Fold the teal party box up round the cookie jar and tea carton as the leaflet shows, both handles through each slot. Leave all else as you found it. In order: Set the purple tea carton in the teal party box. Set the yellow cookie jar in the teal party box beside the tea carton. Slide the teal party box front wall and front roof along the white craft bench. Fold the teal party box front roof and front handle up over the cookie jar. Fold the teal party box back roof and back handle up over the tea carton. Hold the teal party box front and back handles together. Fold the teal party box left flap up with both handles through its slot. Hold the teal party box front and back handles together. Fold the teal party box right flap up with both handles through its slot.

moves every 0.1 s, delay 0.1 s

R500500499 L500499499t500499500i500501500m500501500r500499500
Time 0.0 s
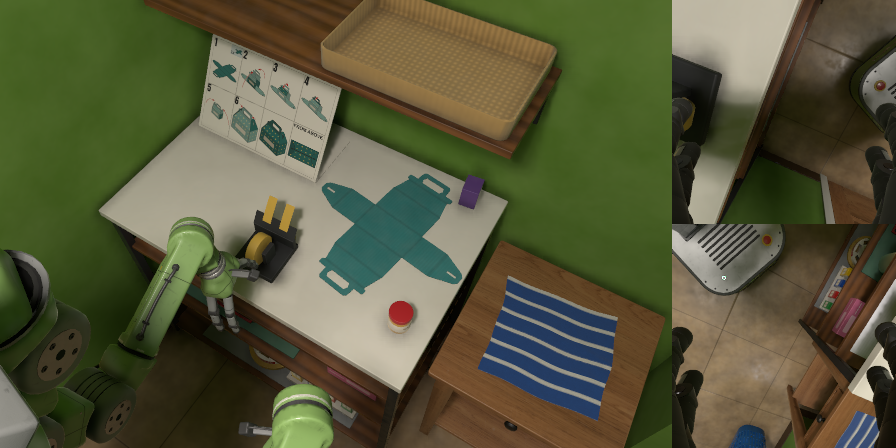C555 R481754311489599512507489599126t518426647i518574647m482574647r482426647e454721241 L445777395518598509480513403126t518574647i518426647m482426647r482574647e400734323

R506500498500500497500t500506500i500494500m500494500r500506500 Lt500494500i500506500m500506500r500494500
R516501497499499493500t500512500i500489500m500489500r500511500e501504501 L502500500500500499500t500488500i500512500m500512500r500488500
R532501496498497486500t500511500i500489500m500489500r500511500e502506505 L505500500t500489500i500512500m500512500r500488500e501501501
R549501494496496478500t500509499i500491499m500491499r500509499 L508500501500499498500t500491500i500509500m500509500r500491500
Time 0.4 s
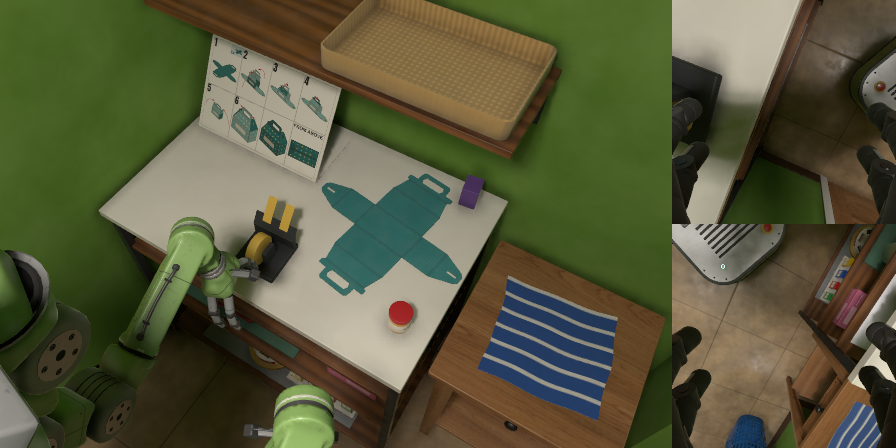C555 R488755310499599510504490599111t518437647i518563647m482563647r482437647e455722242 L446777395518598509480513403110t518563647i518437647m482437647r482563647e400734323

R561498492495495472500t500505500i500496500m500496500r500504500 L511499502500499497500
R566494490494494470500t500498500i500499500m500499500r500501500 L514500502500499496500t500503501i500505501m500505501r500495501
R566486490492493469500t500503501i500487501m500487501r500513501 L518500502500499495500t500492502i500520501m500520501r500480501
R565480491491493468500t500498500i500498500m500498500r500502500 L521500503500499494500t500500499i500500499m500500499r500500499
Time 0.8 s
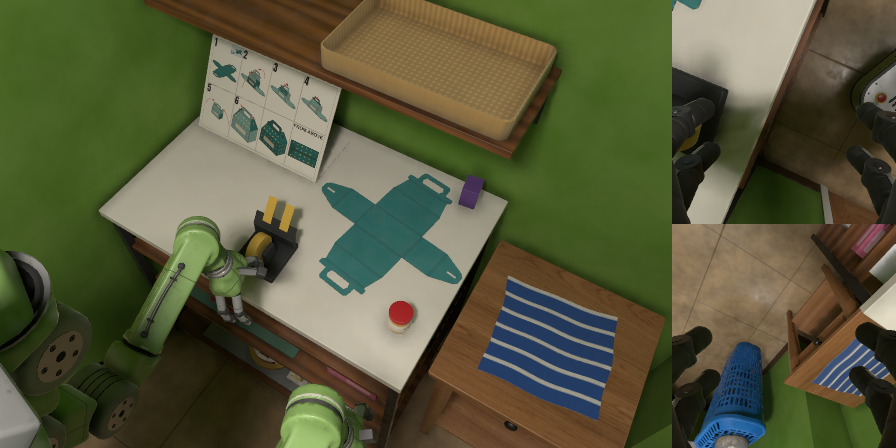C555 R516752306538593503493500600102t518440647i518557647m482557647r482443647e456726244 L453777396523597509482514403097t518560648i518447648m482447648r482553648e401734325

R563473492490492468500t500503500i500497500m500497500r500503500 L523499504500499493500t500495500i500505500m500505500r500495500
R560467492489491468500t500501499i500505499m500505499r500495499e502504502 L524499504499499493500t500502499i500490499m500490499r500510499
R556460494487490467500e502504503 L525499503499499493500t500501499e503499505
R551455497485490467500 L525498503500499493500
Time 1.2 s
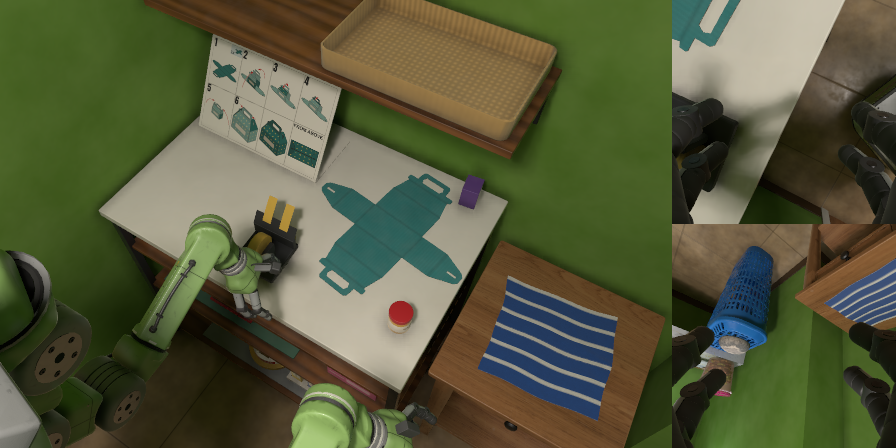C555 R542739303574567496485521597098t518442647i518556647m482556647r482444647e458728246 L463777398532594509485514402097t518557647i518444647m482444647r482556647e404734329

R545450501483489466500 L525498502500499493500
R540446506481488466500 L525497503499498493500
R533444511479486466500 L525497502499498493500
R526444516478486467500 L525496502499498493500
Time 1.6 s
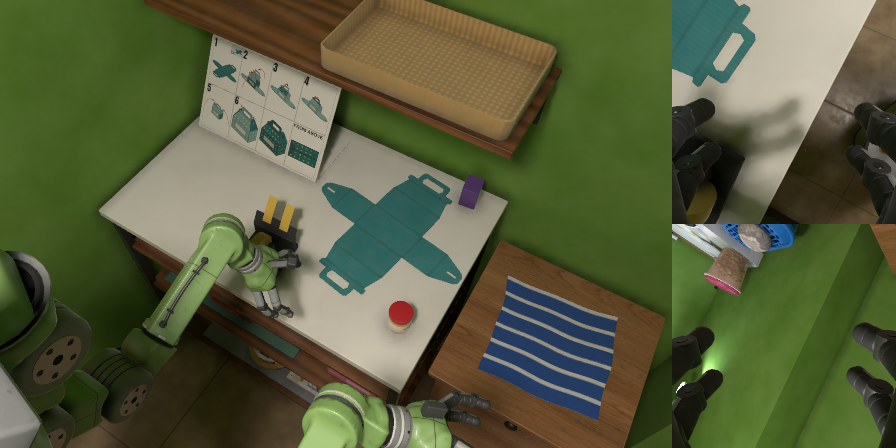C555 R561716305596527498487553583099t518442646i518557646m482557646r482443646e459731249 L474776399541591508488514402100t518558646i518442647m482442647r482558647e406734332

R517446522476485468500 L524496502499499493500
R510450528474485469500 L524496501499499493500
R502456532473485470500 L525496501499498493500
R496463536473484471500e502498500 L525495501499498493500e507504508
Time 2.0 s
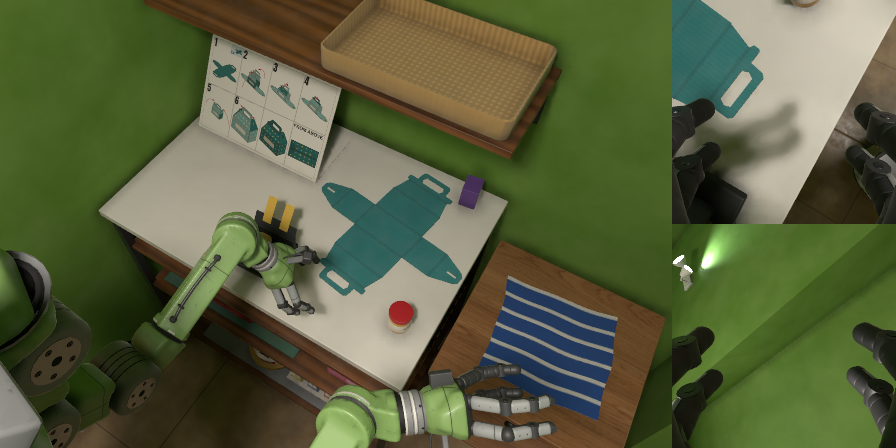C555 R566695316598487516502583556099t518442646i518557646m482557646r482443646e461732250 L485775400549587508492513401100t518558646i518442647m482442647r482558647e409735335

R491471540472484472500 L525494500498498493500e508504508
R486479541470484473500 L525493500498498493500
R483488542470485474500 L524494500498499493500
R480497542469485475500 L524493500499499493500
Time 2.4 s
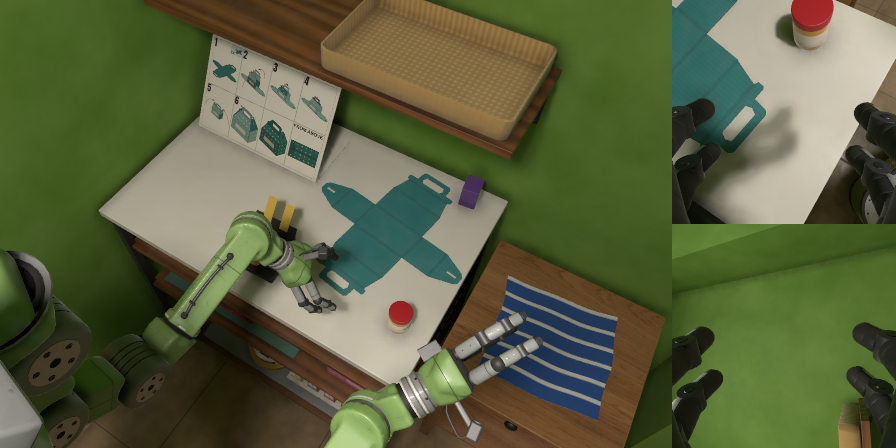C555 R561685335582466546527594521099t518442646i518557646m482557646r482443646e462731250 L496772400557582506496511401100t518558646i518442647m482442647r482558647e413735338

R479508540468485476500 L524494499498498493500
R479518537467486477500 L525492499498498493500
R481529533466486479500e502471499 L525492498498498493500e505500504
R483539529465487481500e503477501 L524492498498498493500e508501506
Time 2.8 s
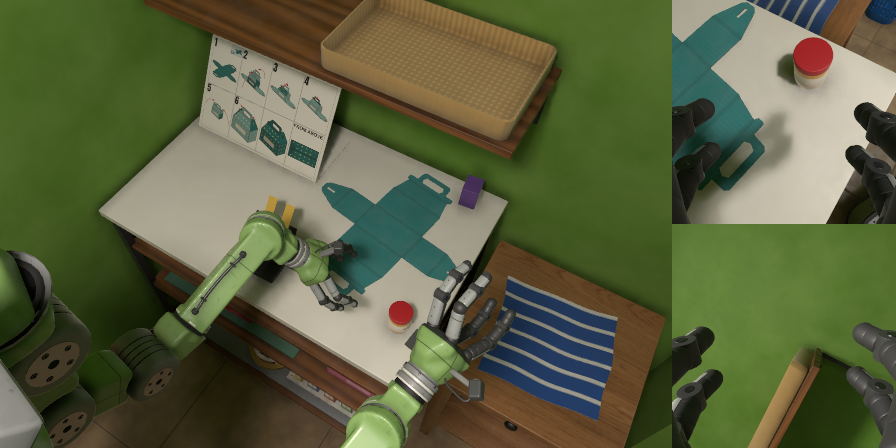C555 R553691351560472575556582486099t518442646i518557646m482557646r482443646e462721250 L507770400564577505499508400100t518558646i518442647m482442647r482558647e416735341

R488551521463488484500e505483502 L524491498498498493500e505502503
R494560513461490487500e506492503 L524492498498498494500e509500506
R500564502461493489500e506499503 L523491498498499494500e509498506
R505565492462495492500e507504504 L521492498498499494500
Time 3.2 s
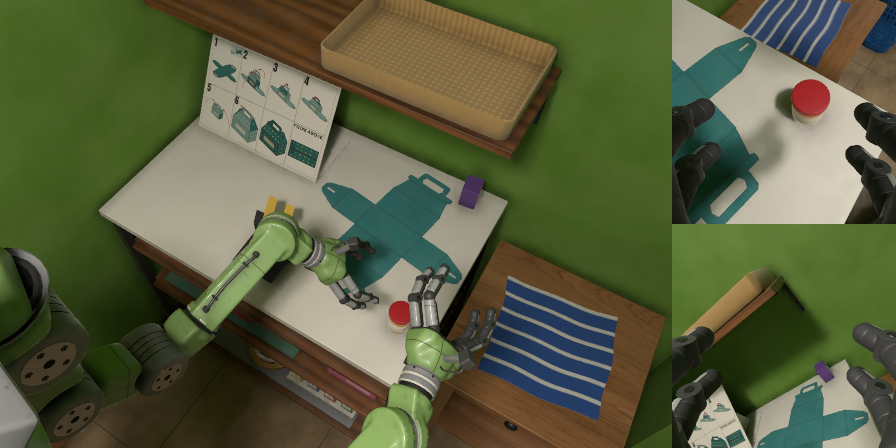C555 R550716358546507588574553457099t518442646i518557646m482557646r482443646e464718250 L518766400570571505502504400100t518558646i518442647m482442647r482558647e420735343

R510563482463498494500 L519492498498498494500
R514559473464501495500 L516492498498498495500
R517553467466503496500 L513493497498499496500
R518548462468505498500 L510495497499499497500
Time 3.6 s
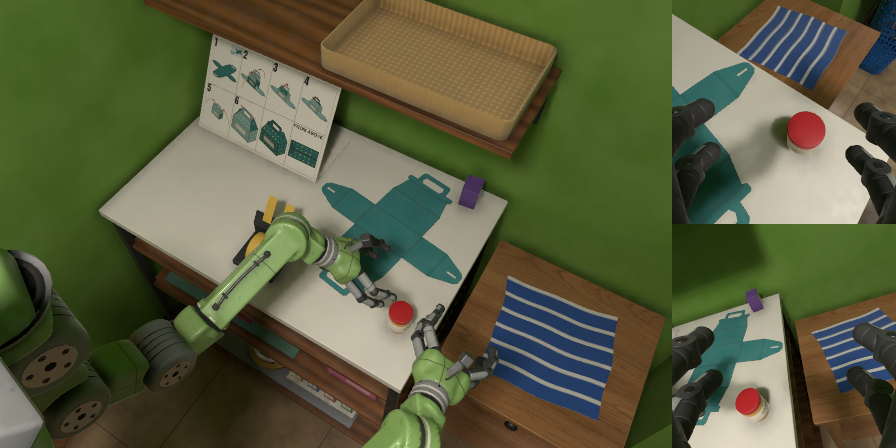C555 R556742348548546575576520439099t518442646i518557646m482557646r482443646e467716251 L525763399575566504505501400100t518558646i518442647m482442647r482558647e423735344

R516537465474505499500 L507496498499500498500
R512523474482504499500 L505498499
R506511485490503499500 L502498500500500499500
R502504493
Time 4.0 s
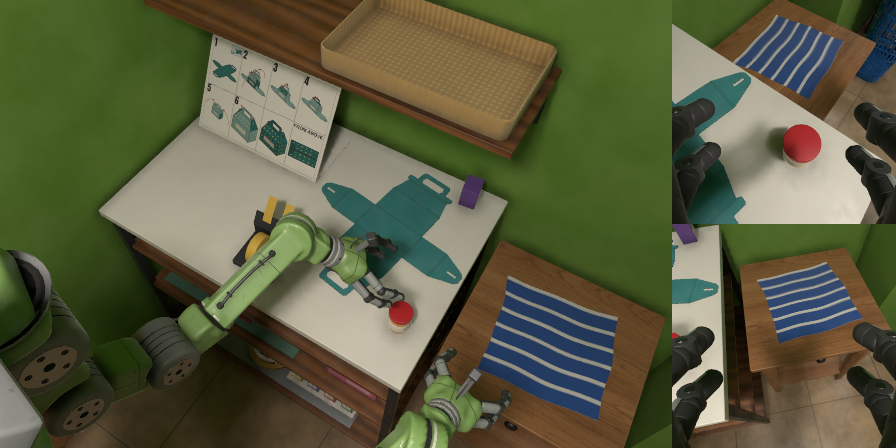C555 R561755336552564556573501431099t518442646i518557646m482557646r482443646e468715252 L528763399576565504505500400100t518558646i518442647m482442647r482558647e424735345

hold
L499499499
hold
R499499500
hold
R498498500 L499499499
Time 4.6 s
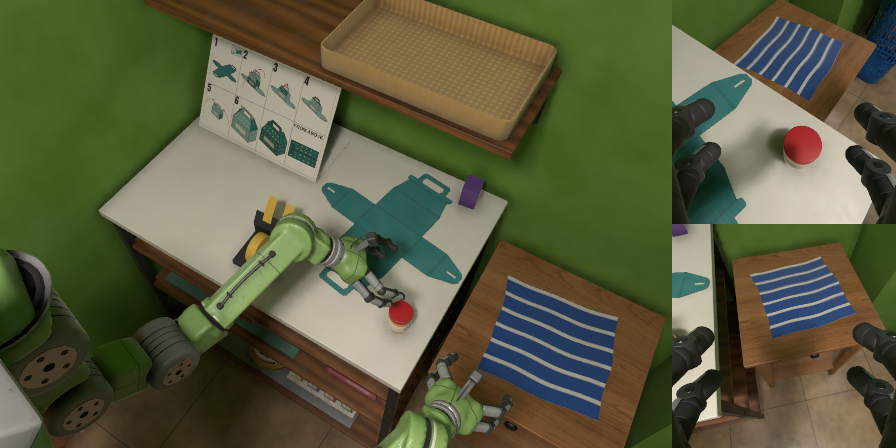C555 R561755336553564555572500431099t518442646i518557646m482557646r482443646e468715252 L528762399576564504505500400100t518558646i518442647m482442647r482558647e424735345

L499498498
hold
L499499499
hold
B501500501
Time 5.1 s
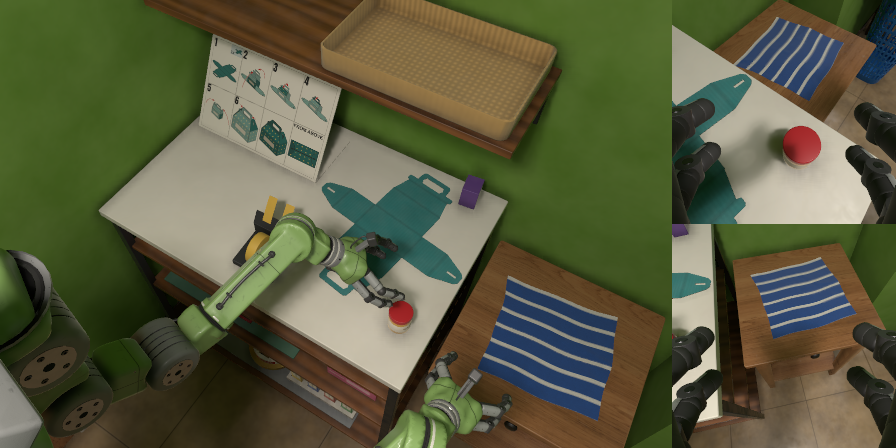C555 R561754336553564555572500431099t518442646i518557646m482557646r482443646e468715252 L528762398576564504505500400100t518558646i518442647m482442647r482558647e423735345

B506502508
B514507522
B524512537
B532516550
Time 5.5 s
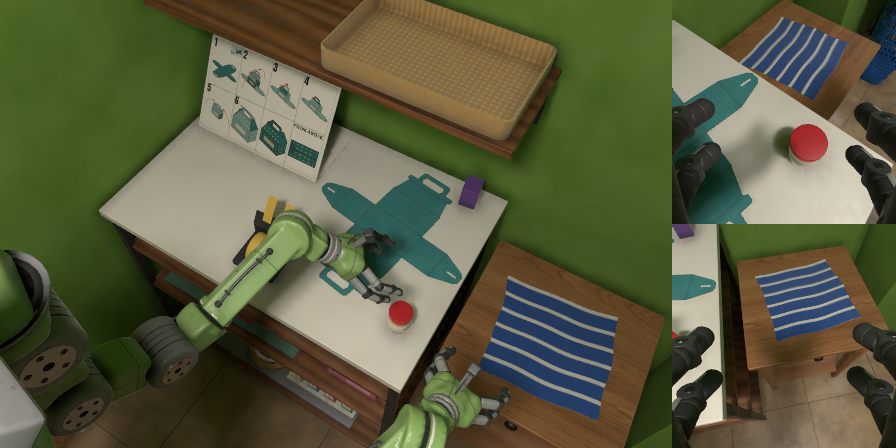C555 R560754348549564559576501435099t518442646i518557646m482557646r482443646e472715261 L523761408576564509511501401100t518558646i518442647m482442647r482558647e422735350

B539519561
B544523569
B548525574
B548525576
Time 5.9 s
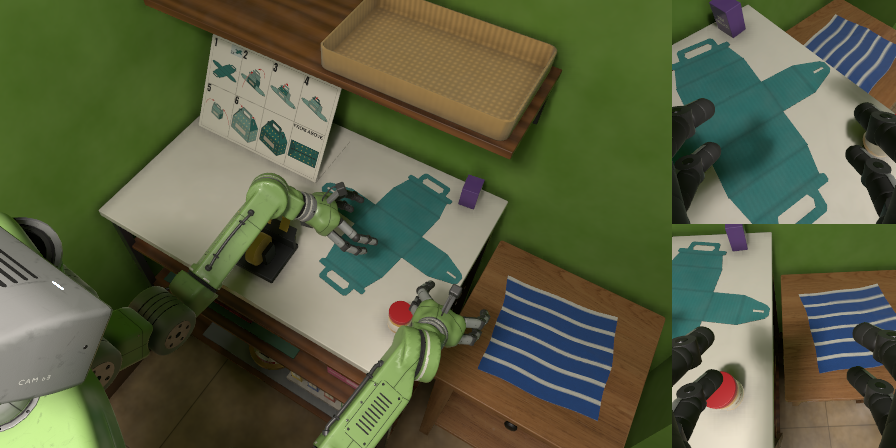C555 R554755388539564566586500449099t518442646i518557646m482557646r482443646e483715290 L508762441573565521527500404100t518558646i518442647m482442647r482558647e417735369

B547525575
B544523571
B540521563
B534517553
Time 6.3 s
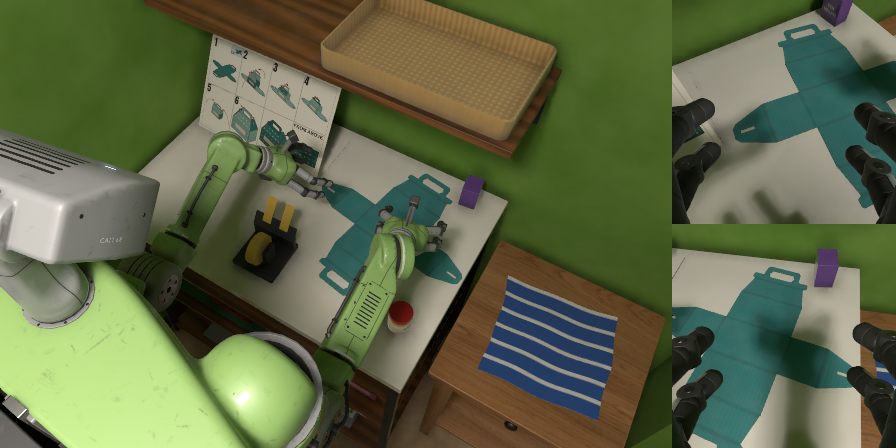C555 R536755435524564572595500468099t518442646i518557646m482557646r482443646e487715323 L479762478568564536547500412100t518558646i518442647m482442647r482558647e406735386

B526512540
B516507525
B507503511
hold
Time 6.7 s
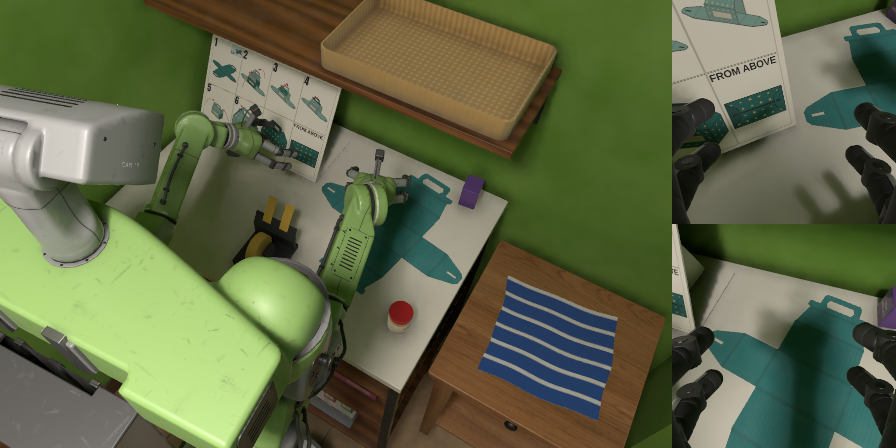C555 R524755457517565574598500478099t518442646i518557646m482557646r482443646e487715336 L463763493564564542555500417100t518558646i518442647m482442647r482558647e401735393

hold
hold
hold
hold
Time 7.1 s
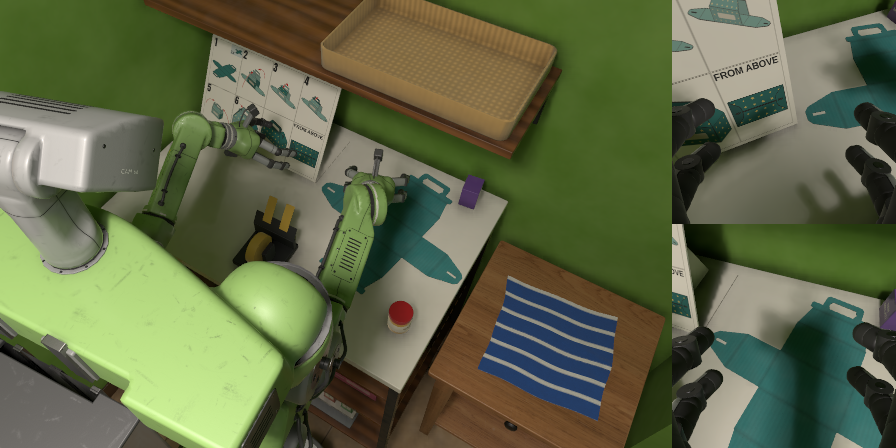C555 R524754455517564575598500478099t518442646i518557646m482557646r482443646e487715337 L463762492564564543556500417100t518558646i518442647m482442647r482558647e401735393

hold
hold
hold
hold
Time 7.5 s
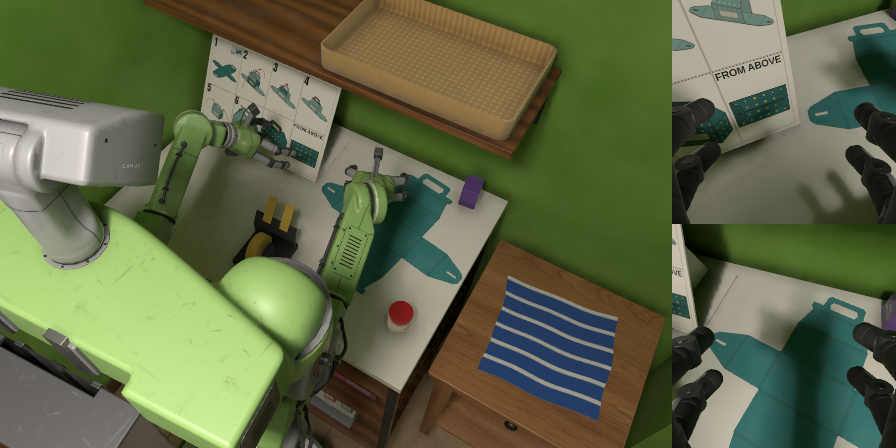C555 R524754457517564575598500478099t518442646i518557646m482557646r482443646e487715337 L463762493564564543556500417100t518558646i518442647m482442647r482558647e401735393

hold
R500501500 L500501500
R500506500e500507501 L500506500e500506501
R500513499e500514501 L500513499e500514501
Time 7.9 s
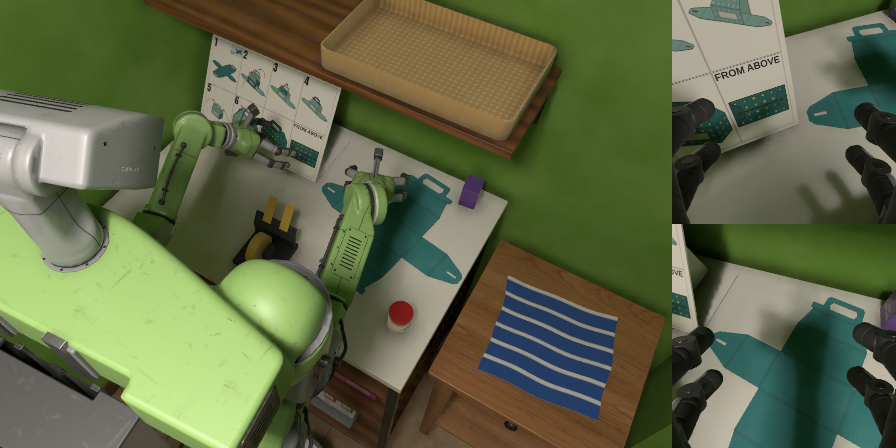C555 R524755456517564575598500478099t518442646i518557646m482557646r482443646e487716337 L463763493564564543556500417100t518558646i518442647m482442647r482558647e402736393

R500520499e500520500 L500520499e500520500
R500525499e500523501 L500525499e500522500
R500525499e500524501 L500525499e500523500
R500523499e500523501 L500524499e500523500
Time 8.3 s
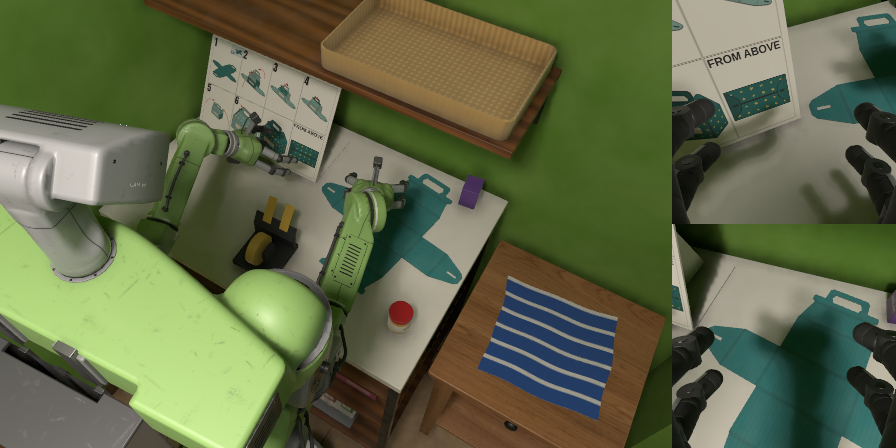C555 R524764456517564575598500478099t518442646i518557646m482557646r482443646e487725337 L463772493564564542556500417100t518558646i518442647m482442647r482558647e401745393

R499521499e500522501 L500521499e500522501
R499521499e500522501 L499520499e500522501
R500521499e500522501 L499521499e500522501
R500520499e500522501 L500520499e500522501
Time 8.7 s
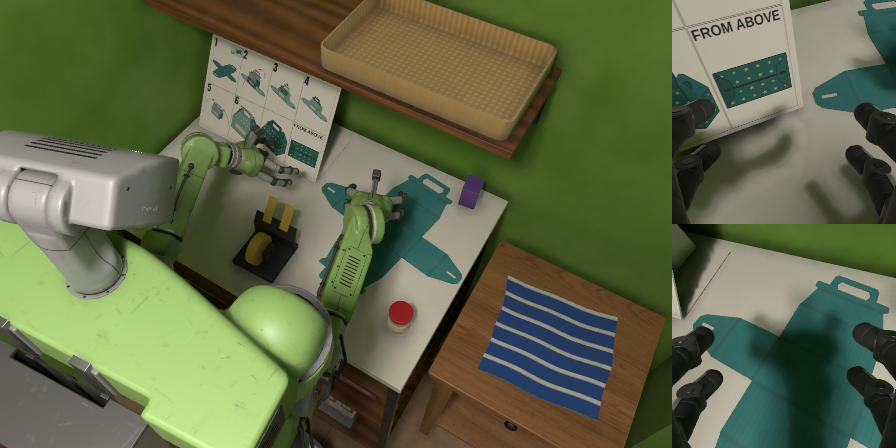C555 R524775456517564575598500478099t518442646i518557646m482557646r482443646e487734337 L463783493564564543556500417100t518558646i518442647m482442647r482558647e401754393

R500521499e500522501 L500521499e500522501
R500521499e500522501 L500520499e500522501
R500520499e500522501 L500521499e500522501
R499517499e500521501 L500517499e500521501
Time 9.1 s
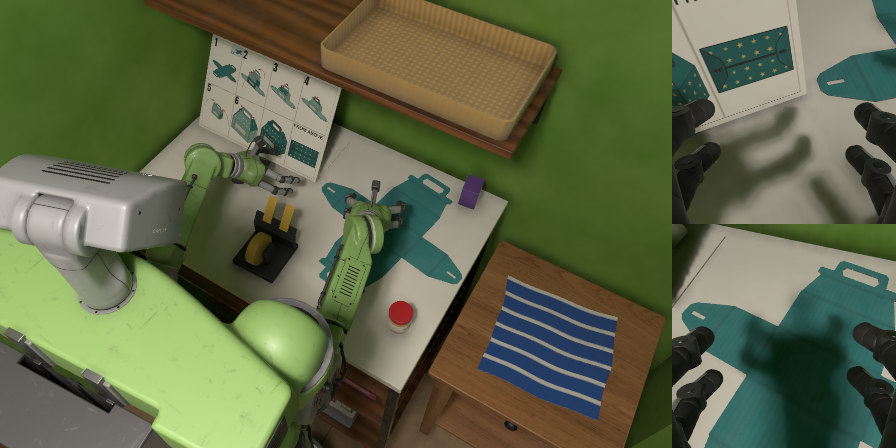C555 R524783456517564575598500478099t518442646i518557646m482557646r482443646e487743337 L463791493564564543556500417100t518558646i518442647m482442647r482558647e401763393

R499511499e500516501 L500511499e500516502
hold
hold
hold
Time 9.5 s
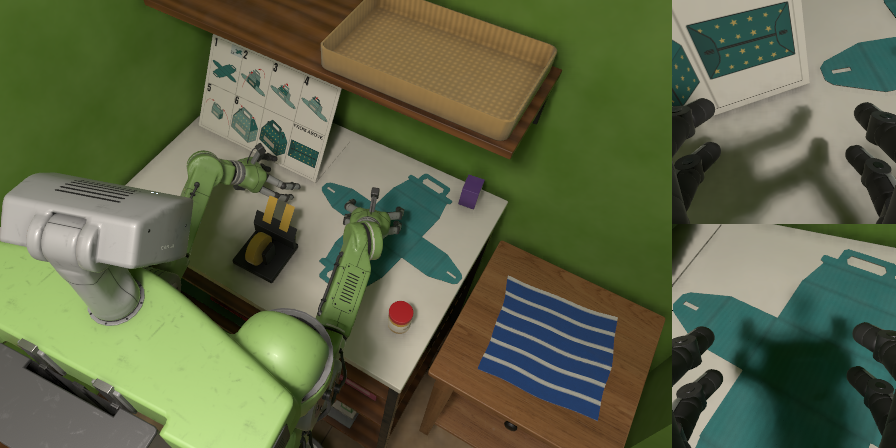C555 R524787457517564575598500478099t518442646i518557646m482557646r482443646e487747337 L463795493564564543556500417100t518558646i518442647m482442647r482558647e401767393

hold
hold
hold
Re500511501 Le500499501
R500499499
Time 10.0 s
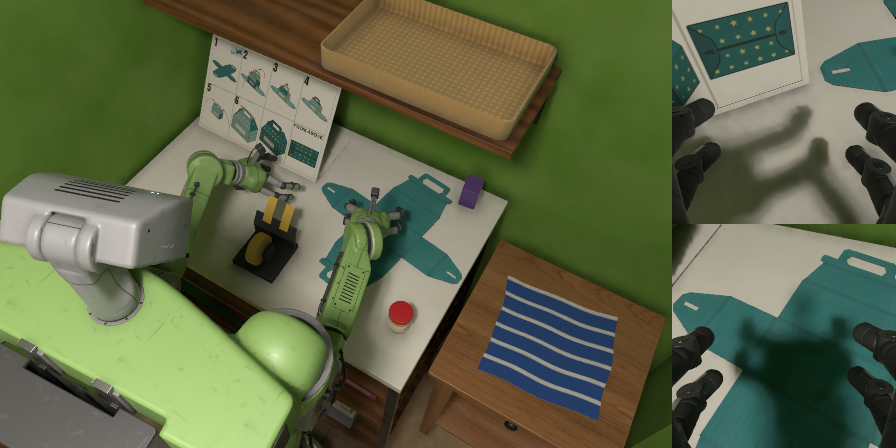C555 R524787456517564575598500478099t518442646i518557646m482557646r482443646e487749337 L463795493564564543556500417100t518558646i518442647m482442647r482558647e402767393

hold
hold
hold
hold
hold
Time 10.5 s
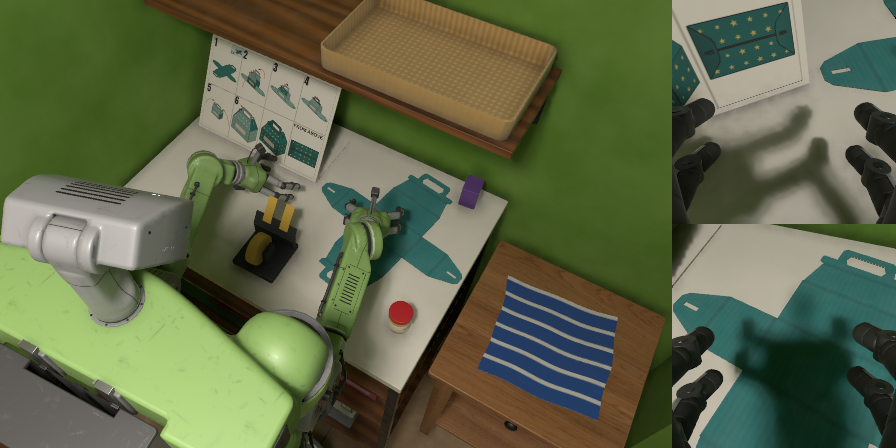C555 R524787456517564575598500478099t518442646i518557646m482557646r482443646e487750337 L463795493564564543556500417100t518558646i518442647m482442647r482558647e401767393

R502500490500499500500t500505500i500497500m500497500r500503500
R504500480500497500500t500506501i500495501m500495501r500505501
R507499465499495500500t500514501i500482501m500482501r500518501
R509499453499493500500t500500501i500499500m500499500r500501500
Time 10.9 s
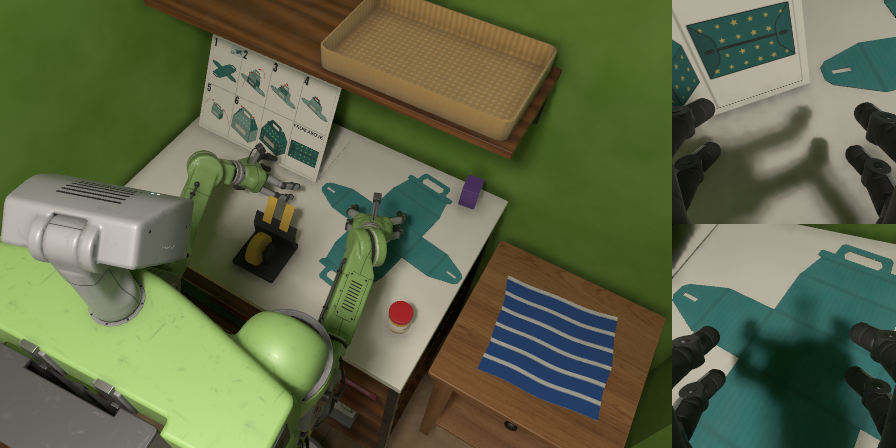C555 R526787446513565575599500483079t518452647i518547647m482547647r482453647e486750331 L463795493564564543556500417100t518558646i518442647m482442647r482558647e401767393

R512499445499491500500t500507500i500486500m500486500r500514500
R500499499500500500500t500495499i500506499m500506499r500494499
hold
hold
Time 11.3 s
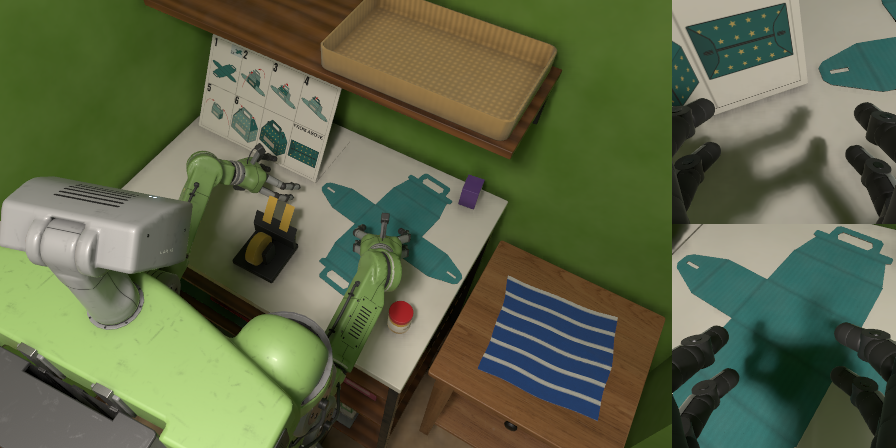C555 R526786443512565575599500485084t518449647i518549647m482549647r482451647e485751327 L463794492564564543556500417100t518558646i518442647m482442647r482558647e401767393

hold
hold
R500499498t500503500i500499500m500499500r500501500
R508499503500502500500t500505500i500498500m500498500r500502500
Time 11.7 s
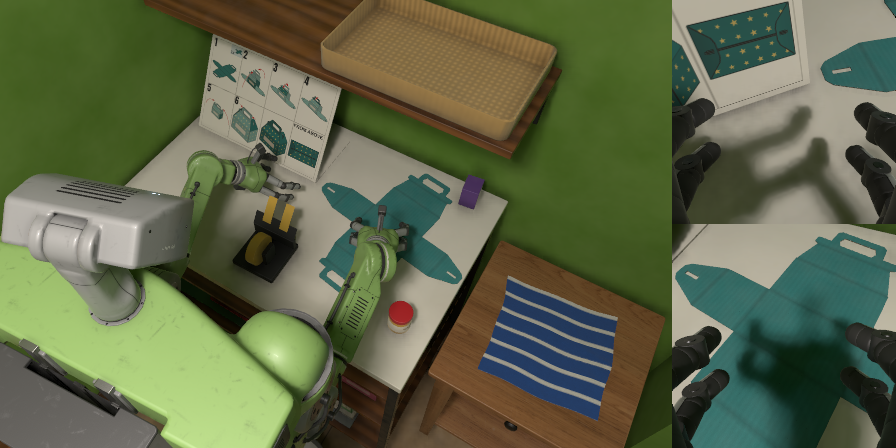C555 R526787443512565575599500484088t518448646i518552646m482552646r482448646e485751327 L463795492564564543556500417100t518558646i518442647m482442647r482558647e401767393

R519500509500503500500t500510500i500490500m500490500r500510500e508506515 Le500499501
R534500517500506500500t500501500i500498500m500498500r500502500
R547500522500508500500t500502500i500492500m500492500r500508500
R555499525500509500500t500497500i500501500m500501500r500499500
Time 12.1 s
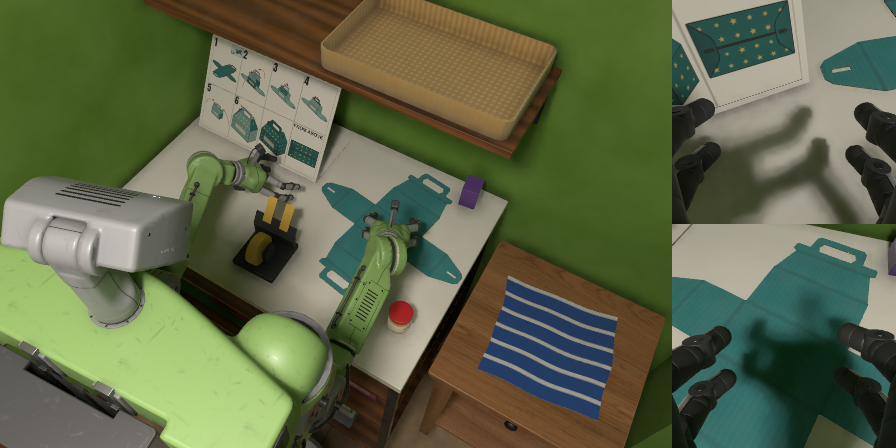C555 R540787450517565574597500477077t518453647i518546647m482546647r482454647e491753337 L463795493564564543556500417100t518558646i518442647m482442647r482558647e401767393

R557499525500510500500t500499500
R558498526500511499500i500503500m500503500
R557498526500511499500
R556498526501510500500
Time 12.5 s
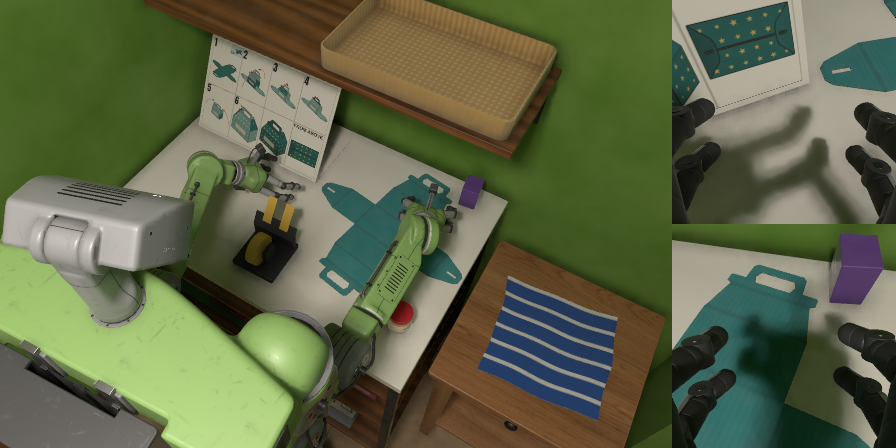C555 R564787461527566570593500463079t518452647i518547647m482547647r482453647e503749353 L463795492563564543556500417100t518558646i518442647m482442647r482558647e401767393

R553499524501509500500
R542498518500508499500
R527498511500505499500
R512498505500503499500
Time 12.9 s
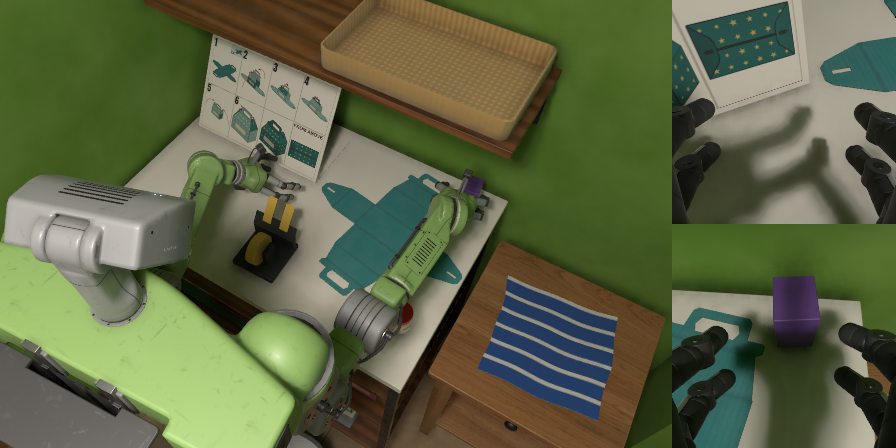C555 R582787469534566567589500454079t518452647i518547647m482547647r482453647e514743364 L463795493563564543556500417100t518558646i518442647m482442647r482558647e401767393

hold
R499499499
hold
hold
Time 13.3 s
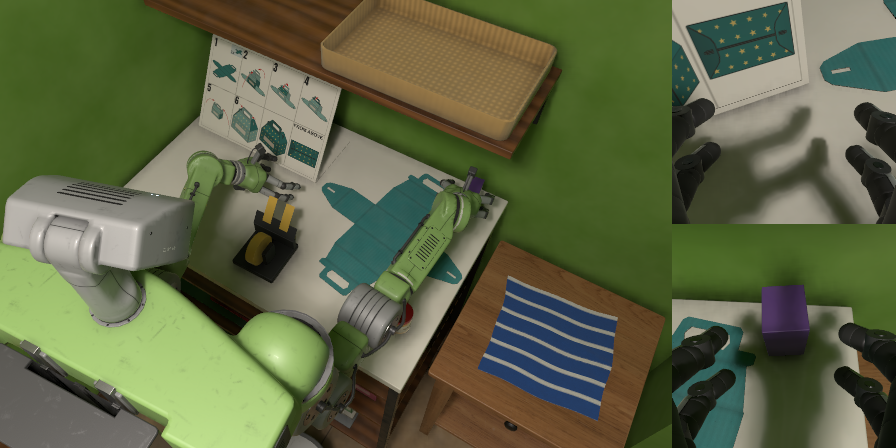C555 R583787469535565567588500453079t518452647i518547647m482547647r482453647e515742365 L463795492564564543556500417100t518558646i518442647m482442647r482558647e401767393

hold
R501502503t500505500i500495500m500495500r500505500
R503505507
R507510513t500505500i500495500m500495500r500505500
R509515517t500505500i500495500m500495500r500505500
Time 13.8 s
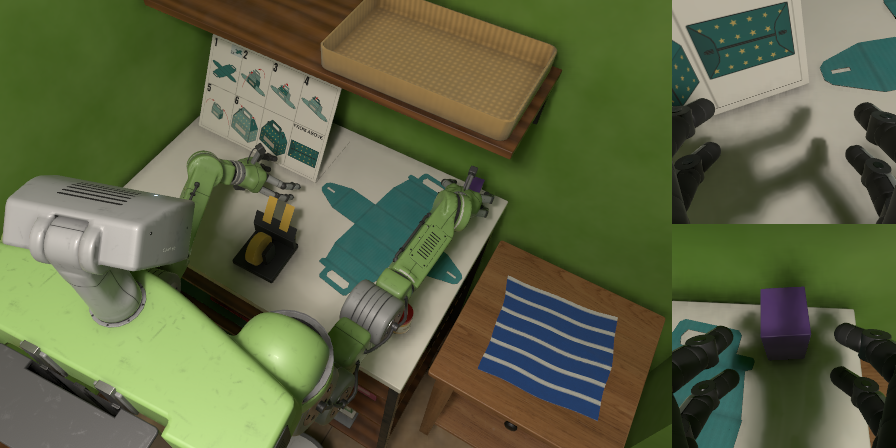C555 R585790473535566567588500453069t518458647i518543647m482543647r482458646e517741368 L463795492564564543556500417100t518558646i518442647m482442647r482558647e401767393

R510518519t500505500i500495500m500495500r500505500
R509517518t500505500i500495500m500495500r500505500
R507513514t500505500i500495500m500495500r500505500
R504509509t500505500i500495500m500495500r500505500
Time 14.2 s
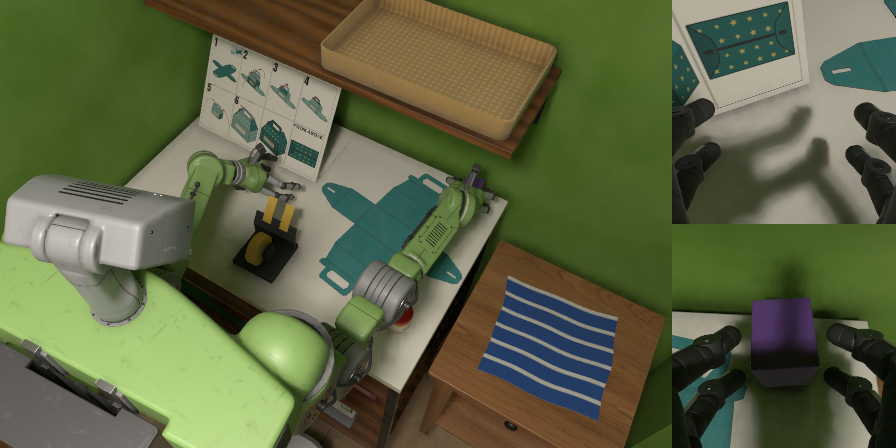C555 R589797480535566567588500453058t518463647i518538647m482538647r482463647e523737377 L463795493563564543556500417100t518558646i518442647m482442647r482558647e401767393

R502504505t500505500i500495500m500495500r500505500
R500501501t500505500i500495500m500495500r500505500
Rt500505500i500495500m500495500r500505500
Rt500505500i500495500m500495500r500505500
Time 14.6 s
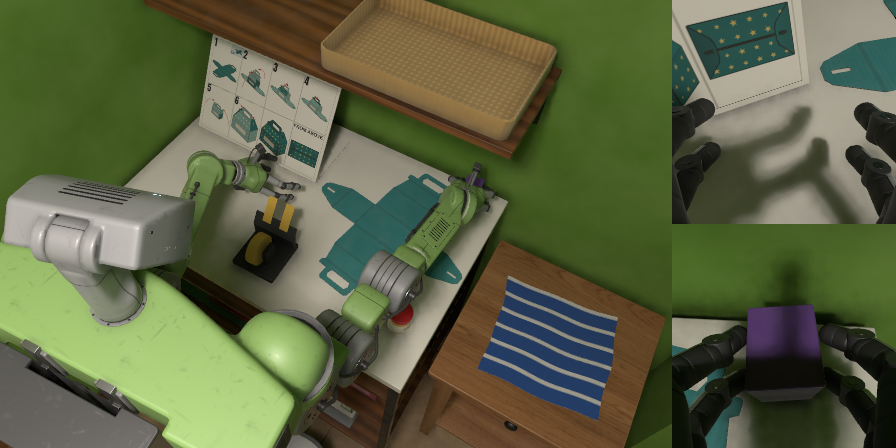C555 R590798482535565567588500453047t518470647i518532647m482532647r482468647e524736379 L463795492564564543556500417100t518558646i518442647m482442647r482558647e401767393

R499499499t500505500i500495500m500495500r500505500
Rt500501500i500495500m500499500r500505500
Rt500501500i500499500m500499500r500501500
Rt500505499i500494499m500493499r500506499
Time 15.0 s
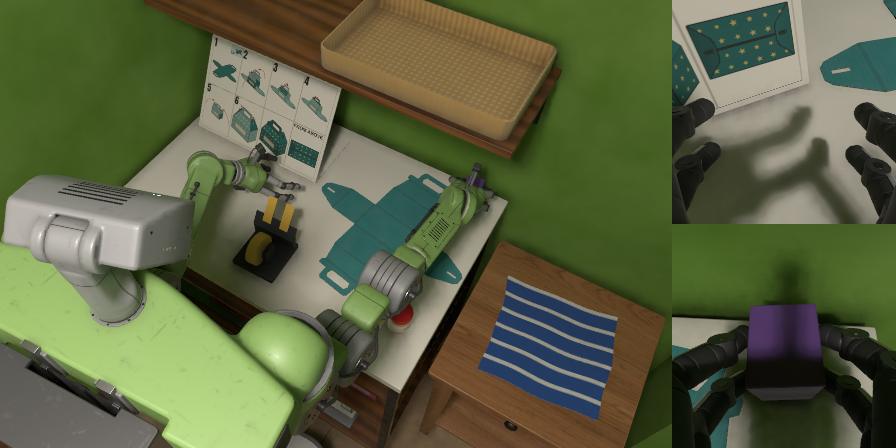C555 R590798482536565567588500453040t518472647i518529647m482529647r482473647e524736379 L463795492564564543556500417100t518558646i518442647m482442647r482558647e401767393

Rt500509498i500488497m500488497r500511497
Rt500511497i500485496m500485496r500514496
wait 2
R499496498
R499493498
R496485498500498500500
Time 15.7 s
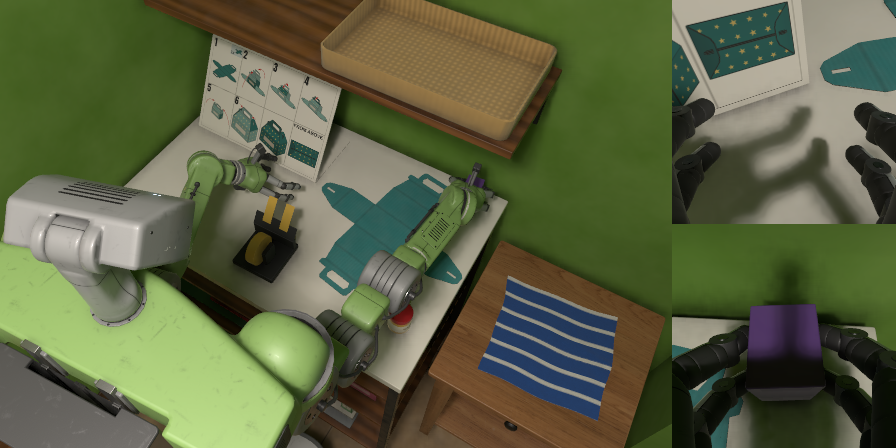C555 R590798482535565567588500453040t518473647i518528646m482529646r482473646e524736379 L463795493564564543556500417100t518558646i518442647m482442647r482558647e401767393

R491478496500495500500
R478478492500487500500
R464484487500478500500
R452491484500471500500
